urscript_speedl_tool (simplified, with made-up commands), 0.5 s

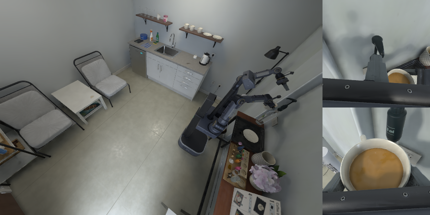R 1329 841 764, 81 58 11, 14 0 -99, 97. L 1395 660 836, 41 42 -81, -89 -1 -46, 0. Base. Camera 2167, 7 79 61, 100 -9 0

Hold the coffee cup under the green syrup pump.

right: speedl(in_tool([0.014, -0.017, 0.002, -0.03, 0.00, 0.01]), a=5)
right: rq_move(60)
left: speedl(in_tool([0.000, 0.001, 0.001, 0.00, 0.00, 0.00]), a=5)
left: rq_move(255)
set_base([0.000, 0.000, 0.000])
